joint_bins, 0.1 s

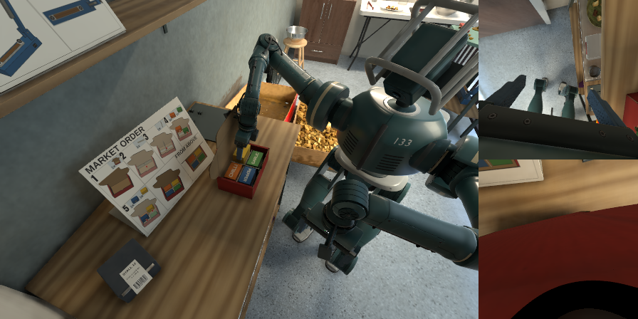R joints 1 115 -2 128 103 -76 102, 324 -381 94, 3 -11 -99, -91 -41 1, 79. L joints 104 20 -86 84 -78 100 -114, 478 53 168, 0 0 -100, 0 -100 0, 110. Torso joints 291. Base. Camera 793 79 752, -47 -48 -74, -71 70 -1

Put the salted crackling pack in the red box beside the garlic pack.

124 127 129 128 125 130 130 177 128 128 128 128 128 128 128 255 128 128 128 128
